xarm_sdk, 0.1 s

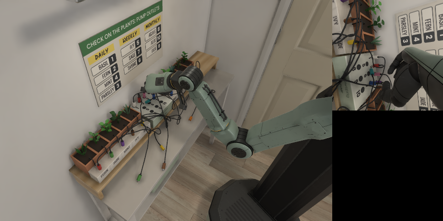R 355 -586 246, -33 -53 -78, 79 -61 8, 12, tips 22 34 129, 23 79 131, 8 53 90, -13 49 79. Base. Camera 733 49 884, -39 -57 -72, -83 56 0
arm.set_servo_cartesian([354.6, -586.4, 246.1, 173.9, 38.7, 48.3])
arm.set_gripper_position(88)
arm.move_thumb(22.3, 34.5, 128.7)
arm.move_index(23.3, 78.5, 130.6)
arm.move_middle(8.0, 52.6, 89.6)
arm.move_ring(-13.4, 48.6, 79.5)
base.move(0.0, 0.0, 0.0)

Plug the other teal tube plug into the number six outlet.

arm.set_servo_cartesian([361.8, -586.5, 246.3, 173.7, 35.1, 36.2])
arm.set_gripper_position(92)
arm.move_thumb(22.3, 34.3, 128.7)
arm.move_middle(8.0, 52.6, 89.8)
